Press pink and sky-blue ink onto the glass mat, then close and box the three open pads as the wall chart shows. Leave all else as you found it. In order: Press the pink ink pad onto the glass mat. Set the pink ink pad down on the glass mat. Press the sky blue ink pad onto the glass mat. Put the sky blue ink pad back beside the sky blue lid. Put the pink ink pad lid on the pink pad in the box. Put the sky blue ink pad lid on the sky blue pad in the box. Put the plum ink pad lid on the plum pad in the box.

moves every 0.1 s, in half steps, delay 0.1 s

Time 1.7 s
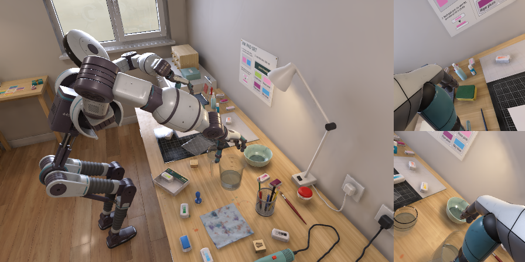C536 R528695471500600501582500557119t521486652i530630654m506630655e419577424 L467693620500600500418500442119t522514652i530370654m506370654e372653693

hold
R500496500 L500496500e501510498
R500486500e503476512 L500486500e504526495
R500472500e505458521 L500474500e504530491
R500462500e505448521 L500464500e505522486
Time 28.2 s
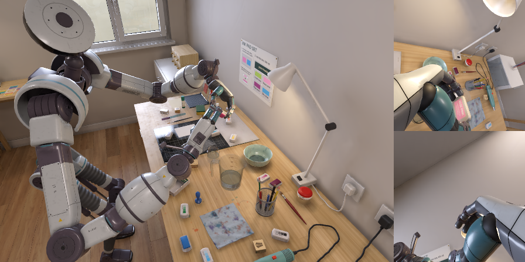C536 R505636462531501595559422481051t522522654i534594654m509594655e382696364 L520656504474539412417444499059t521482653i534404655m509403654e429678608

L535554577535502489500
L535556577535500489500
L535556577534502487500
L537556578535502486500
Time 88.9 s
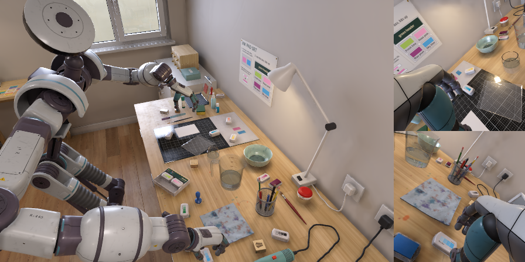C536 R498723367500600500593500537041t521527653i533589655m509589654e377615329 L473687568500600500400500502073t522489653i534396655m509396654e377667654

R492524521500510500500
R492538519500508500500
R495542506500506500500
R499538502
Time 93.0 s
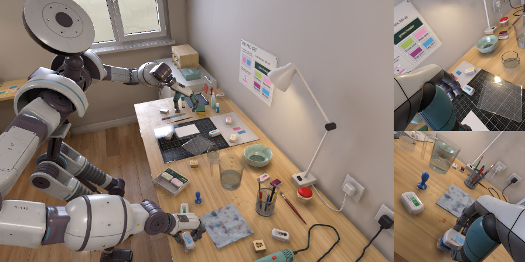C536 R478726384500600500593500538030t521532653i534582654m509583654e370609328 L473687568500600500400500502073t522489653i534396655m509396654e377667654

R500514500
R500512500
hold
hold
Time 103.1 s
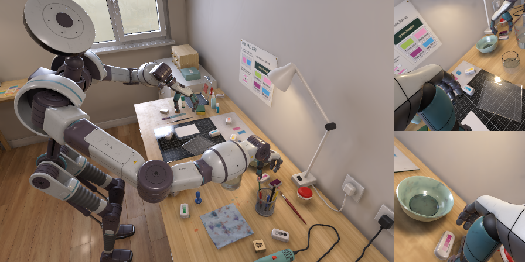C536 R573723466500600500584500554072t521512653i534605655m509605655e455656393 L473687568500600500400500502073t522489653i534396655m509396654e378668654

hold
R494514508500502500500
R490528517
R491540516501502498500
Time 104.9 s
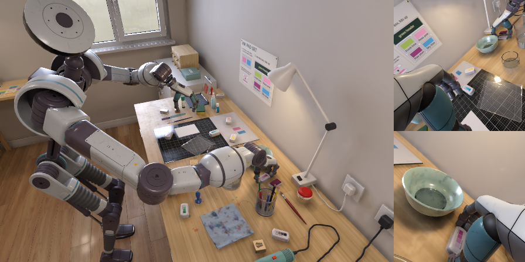C536 R572733469500600500585500553061t521516653i534598655m509598654e454661395 L473687568500600500400500502073t522489653i534396655m509396654e378668654

Rt500503500i500499500
Rt501507500i500499500m500498500
Rt501510499i500498499m500497499
hold
Rt500509499i499496500m500495499
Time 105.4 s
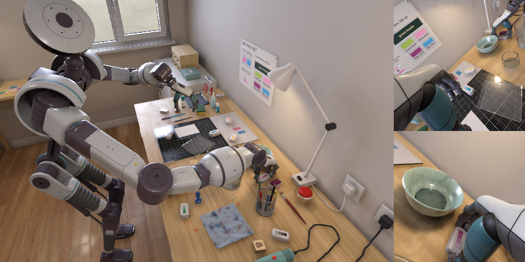C536 R572733469500600500585500553059t522517653i534597654m509597654e454661395 L473687568500600500400500502073t522489653i534396655m509396654e378668654

Ri499495500
hold
R501498498
R501478498
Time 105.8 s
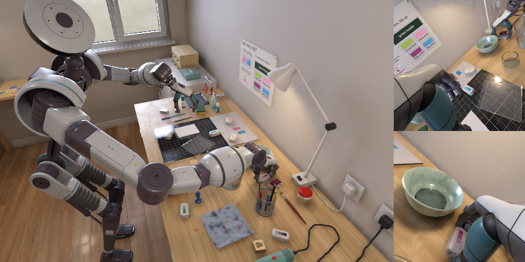C536 R572733469500600500585500553059t521517653i534596655m509597654e454661395 L473687568500600500400500502073t522489653i534396655m509396654e377668654

R506458495e505474489
R528458471
R551474443
R567488427
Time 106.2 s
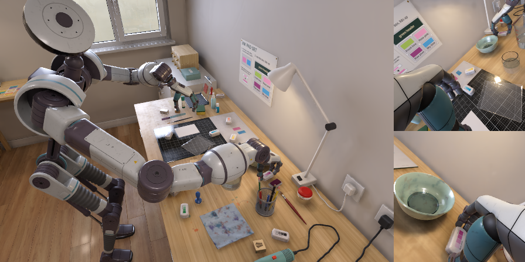C536 R576726465501600500585499553059t521517653i534596655m509597654e455657394 L473687568500600500400500502073t522489653i534396655m509396654e378668654

R570492427500498500500
R554496443
R534496463
R517498483
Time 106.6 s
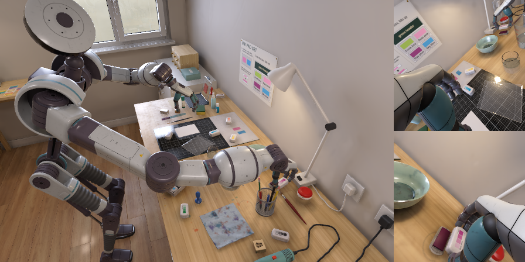C536 R589725451500600501584500554059t521517653i534596655m509597654e460655402 L474687568500600500400500502073t522489653i534396655m509396654e378668654

hold
hold
hold
R484502518
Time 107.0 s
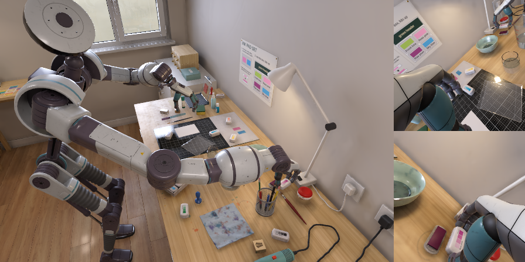C536 R590724450500600500584500554059t521517653i534596655m509597654e461654405 L473687568500600500400500502073t522489653i534396655m509396654e377668654

R471506536
R468510541499500502500
R473512535e492504487
R485516521
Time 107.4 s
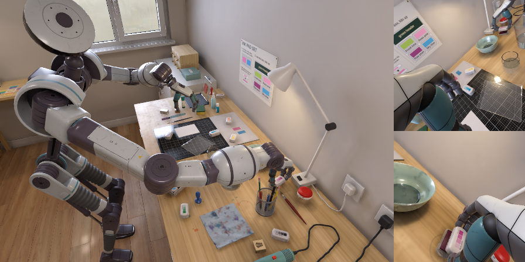C536 R585726457500600500584500554059t521517653i534596655m509597654e459656401 L473687568500600500400500502073t522489653i534396655m509396654e377668654

R495516506
R499516502
R500512500
R500506500
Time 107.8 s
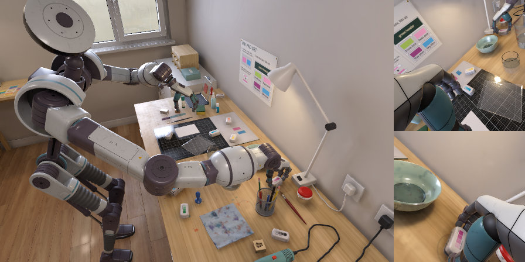C536 R583729458500600500584500554059t521517653i534596655m509597654e458657401 L473687568500600500400500502073t522489653i534396655m509396654e377668654

hold
hold
R500506500t501514499i500494499m500494499
R500512500t501517498i499492499m500492498
R500516500t501518498
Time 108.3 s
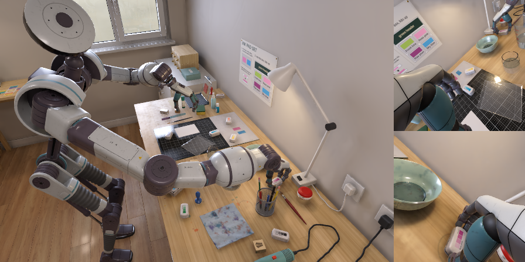C536 R583730459500600500584500554058t521518653i534596654m509596654e458657401 L473687568500600500400500502073t522489653i534396655m509396654e377668654

R500514500i499491499m500491498
R500518500t501518498
R500520500
R500520500
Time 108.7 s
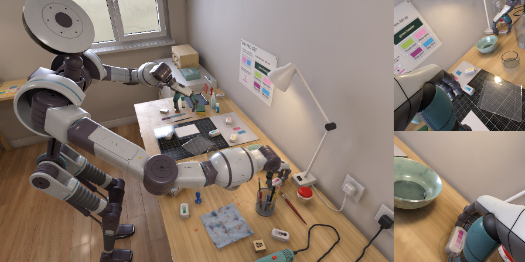C536 R583731459500600500584500554057t521518653i534596654m509596654e458658402 L473687568500600500400500502073t522489653i534396655m509396654e377668654

hold
hold
R498496499t501516498i499493499m500493499
R498472499t501514499i499494500m500494500
R499448502t501513499
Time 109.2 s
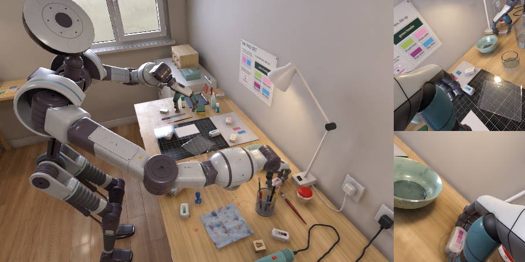C536 R583731458499600500584501554057t521518653i534596654m509596654e458658402 L473687568500600500400500502073t522489653i534396655m509396654e377668654

R493430503t501512499i500494500m500495499e499468474
R476418505500496500500t501511499i500494499e492464460
R461408509500492500500i500495499e485464449
R451408509502490501500t500510499e483464446
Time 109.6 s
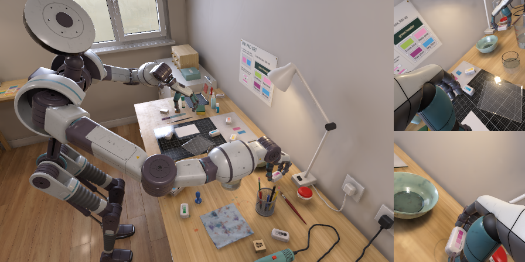C536 R581717459500600500584500555058t522518653i534596655m509596655e458652396 L473687568500600500400500502073t522489653i534396655m509396654e377667654

R450404508502490501500e482466450
R444408509500488503500e483470456
R440410511500484503500e483466458
R427424512500478503500m500496499
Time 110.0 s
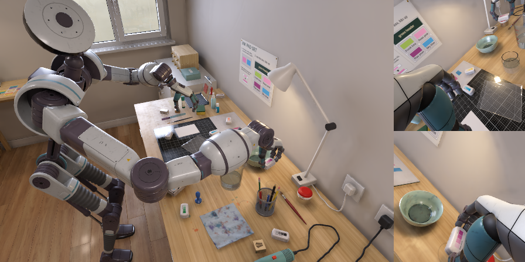C536 R570697461501600500579500561058t522518653i534596655m509596655e453645384 L473687568500600500400500502073t522489653i534396655m509396654e377668654

R415444512500472503500
R403472511500466503500
R397492512500462503500
R399502511501462506500
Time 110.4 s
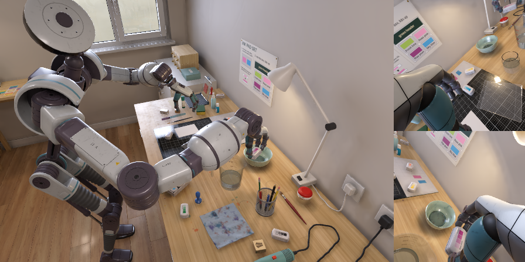C536 R553684463501600499566500575058t521518653i534596655m509596655e447642374 L473687568500600500400500502073t522489653i534396655m509396654e377668654

R404502510501462506500e467496464
R407502509500460503500
R408502508500460503500
R409504506501462506500
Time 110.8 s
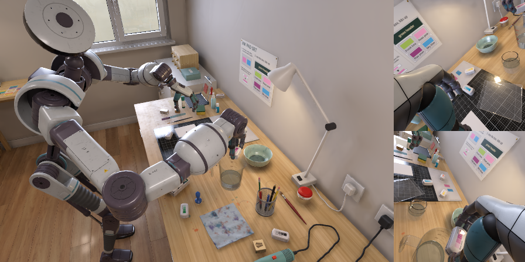C536 R532684465501600499542500591058t521518653i534596655m509597655e439642365 L473687568500600500400500502073t522489653i534396655m509396654e377668654

R412502506501462506500
R414502507500462503500
R415502508500460503500e480498483
R417510506500460503500e483498486
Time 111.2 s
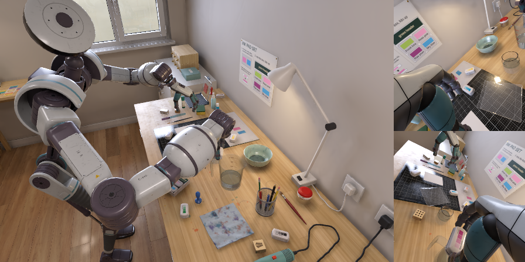C536 R513684465501600499515500599058t521518653i534596655m509597655e433643360 L473687568500600500400500502073t522489653i534396655m509396654e377668654

R418518505499462504500
R419534503499462504500
R420542504500462503500
R419554506500462503500t501510499
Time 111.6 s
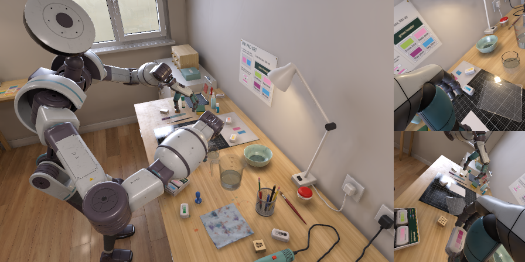C536 R495688466501600499487501599058t521518653i534596655m509597655e429643356 L473687568500600500400500502073t522489653i534396655m509396654e377668654

R420560504500460503500
R422562503500460503500e488516499
R422560503499462502500
R422558503499462502500
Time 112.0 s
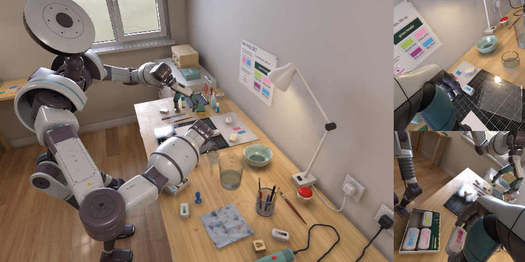C536 R478700467501600500459501591058t522518653i534596655m509596655e425647355 L473687568500600500400500502073t522489653i534396655m509396654e377668654

R422558503500462503500
R424556502500462503500
R429552503499464502500
R444540502499472502500e501512506
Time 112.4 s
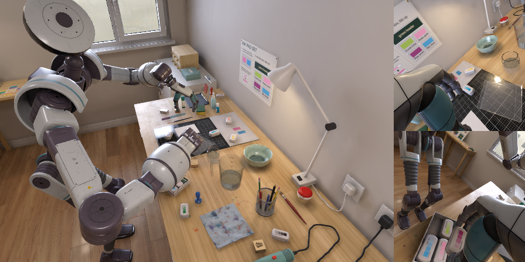C536 R461713467501600500435501576058t522518653i534596655m509596655e423652355 L473687568500600500400500502073t522489653i534396655m509396654e377668654

R462526502499482502500
R482512502499492502500
hold
hold
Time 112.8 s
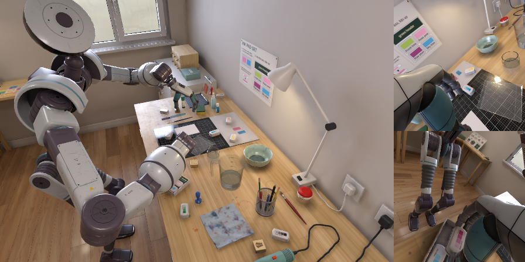C536 R452719467500600499424501565058t522518653i534596655m509596655e422654356 L473687568500600500400500502073t522489653i534396655m509396654e377668654

hold
R478508504500498500500
R455516507
R457520506500498500500
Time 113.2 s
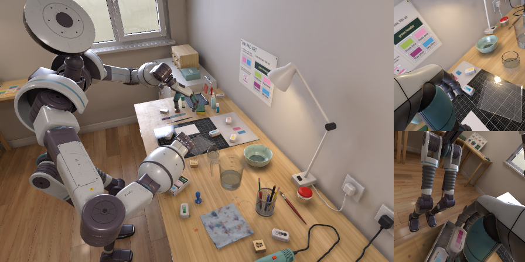C536 R449720467500600499424501565058t522518653i534596655m509596655e422655356 L473687568500600500400500502073t522489653i534396655m509396654e377668654

R470520503500498500500
R486520502
R494520501
R500518500
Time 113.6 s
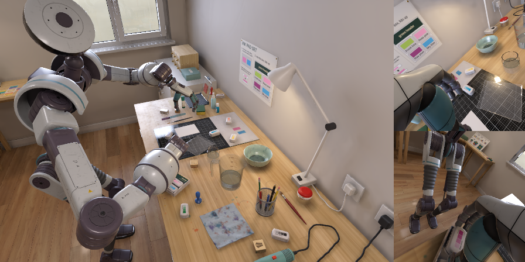C536 R443725468500600499423501564058t522518653i534596655m509596655e420656355 L473687568500600500400500502073t522489653i534396655m509396654e377668654

R500516500
hold
R501506498
hold
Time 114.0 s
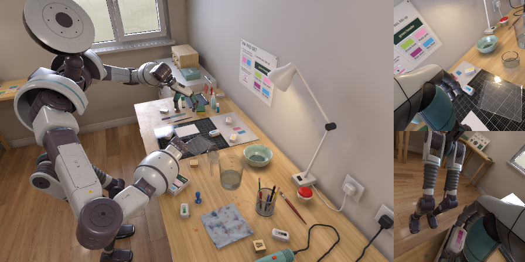C536 R443727468500600499423501564058t522517653i534596654m509596654e419657355 L473687568500600500400500502073t522489653i534396655m509396654e377668654

hold
R500504500t501507500i499497500m500497500
R500500500t500502500i500499500m500499500
Rt500499500i500501500m500501500
hold
R500500500i500501500m500501500
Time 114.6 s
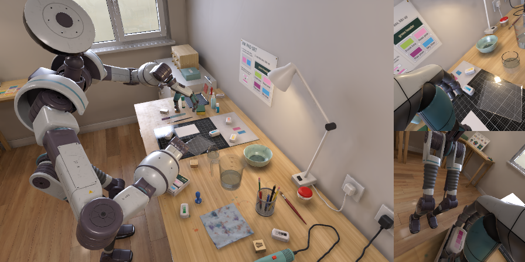C536 R443727468500600499423501564061t522516653i534597655m509597654e419657355 L473687568500600500400500502073t522489653i534396655m509396654e377668654

Rt500499500i500501500m500502500
Rt500497500i500503500m500504500
Rt500494500i500506500m500508500
Rt500496500
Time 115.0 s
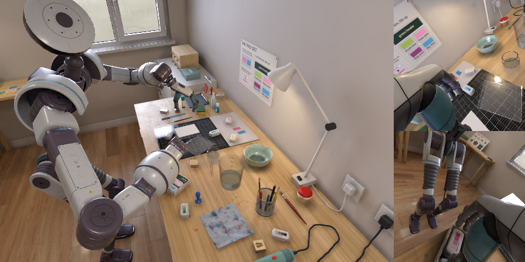C536 R443727468500600499423501564065t522514653i534599655m509600654e419657355 L473687568500600500400500502073t522489653i534396655m509396654e377668654

Rt500499500m500503500
R500496500i499502500 Lt500501500i500499500m500498500
R500474500t500497500i499505500m500503500 Lt500504500i500495500m500495500
R498446499t500493500i500508500m500507500 Lt500508500i500492500m500492500
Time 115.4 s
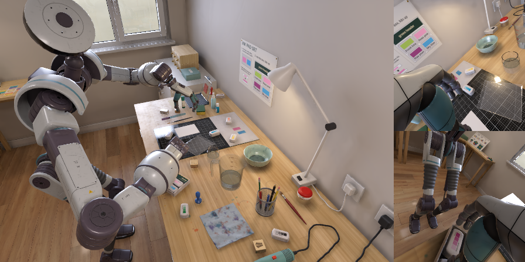C536 R443726468500600499423501564072t522511653i534604655m509605654e419657355 L473687568500600500400500502074t522489653i534395655m509395654e377668654

R491426499t500490500i500510500m500510501e505466489 Lt500510500i500490500m500490500
R483416500t500489500i500510500m500511501 Lt500510500i500491500m500491500
R474408499m500507500 Lm500494500
R470406498
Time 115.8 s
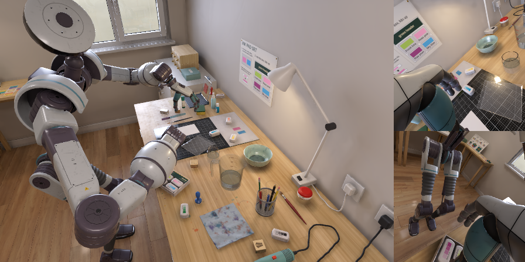C536 R441709468501600499423501564096t521500653i534616655m509617655e420651353 L473687568500600500400500502097t522501653i534383655m509384655e377668654

R475424497
R482448497
R491476499
R497494500
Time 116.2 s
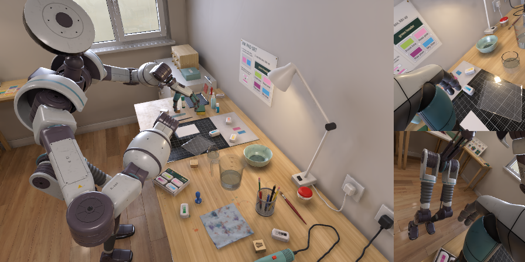C536 R436694467501600499423501564100t521497653i534618655m509618654e419645350 L473687568500600500400500502100t521502653i534382655m509382655e377668654

hold
hold
hold
hold
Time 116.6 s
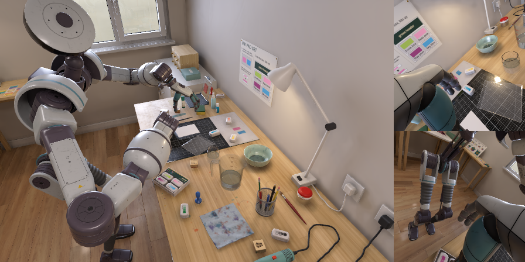C536 R436694467500600499423501564100t521497653i534618655m509618654e419645350 L473687568500600500400500502100t521502653i534382655m509382655e377668654

hold
hold
hold
hold
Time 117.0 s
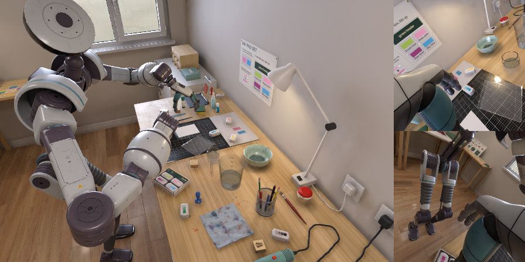C536 R436694467500600499423501564100t521497653i534618655m509618654e419645350 L473687568500600500400500502100t521502653i534382655m509382655e377668654

hold
hold
hold
hold
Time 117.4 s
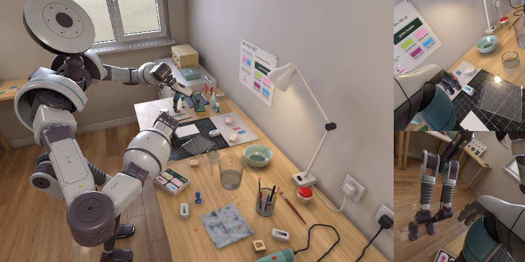C536 R436694467500600499423501564100t521497653i534618655m509618654e419645350 L473687568500600500400500502100t521502653i534382655m509382655e377668654

done
